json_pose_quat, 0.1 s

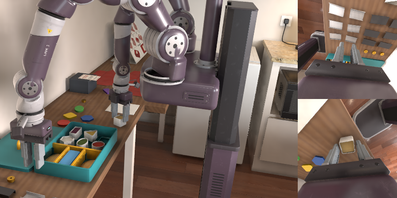R 285 -167 37, 0 0 -100, -90 43 0, 54. L 361 424 147, -1 0 -100, 100 -1 -1, 24. Base. Camera -76 1163 669, 16 -92 -37, -98 -20 6
{"right": {"position": [0.285, -0.167, 0.037], "rotation": [0.002, 0.533, -0.846, -0.001], "gripper": 0.054}, "left": {"position": [0.361, 0.424, 0.147], "rotation": [0.004, -0.711, -0.703, 0.002], "gripper": 0.024}, "base": [0.000, 0.000, 0.000]}

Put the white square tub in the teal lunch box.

{"right": {"position": [0.285, -0.168, 0.032], "rotation": [0.001, 0.533, -0.846, 0.000]}, "left": {"position": [0.360, 0.424, 0.147]}}
